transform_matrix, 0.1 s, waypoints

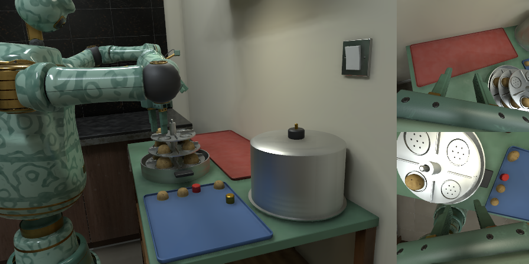R 404 -31 179, 1 0 -100, 45 -89 1, 45. L 569 297 268, 57 -30 -77, -48 -88 -1, 44. Base. Camera 279 -996 399, 25 94 -24, 96 -27 -6
right matrix: 0.892 0.451 0.015 0.404 0.451 -0.893 0.001 -0.031 0.014 0.006 -1.000 0.179; gripper: 0.045
left matrix: 0.672 -0.479 0.565 0.569 -0.374 -0.878 -0.299 0.297 0.639 -0.010 -0.769 0.268; gripper: 0.044
base: 0.000 0.000 0.000

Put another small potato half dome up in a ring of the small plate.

right matrix: 0.768 0.640 0.007 0.396 0.640 -0.768 0.001 -0.078 0.006 0.004 -1.000 0.142
left matrix: 0.673 -0.483 0.560 0.569 -0.374 -0.876 -0.306 0.296 0.638 -0.003 -0.770 0.268
base: 0.000 0.000 -0.001
